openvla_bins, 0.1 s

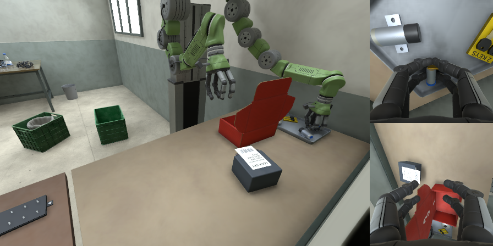R 139 -108 666, 15 97 20, -43 -12 90, 50, tips 19 -33 146, 18 33 146, -18 33 146, -18 -33 146. L 681 24 911, -1 87 50, 3 -50 87, 0, tips 19 7 143, 18 -4 142, -18 -15 146, -18 15 146. Base. Camera 488, 1 -87 -50

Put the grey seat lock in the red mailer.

128 128 128 128 128 128 102 128 128 128 128 128 128 128 128 128 128 128 128 128 120 124 128 128 128 0 128 129 129 128 127 129 128 127 130 128 129 130 128 128 128
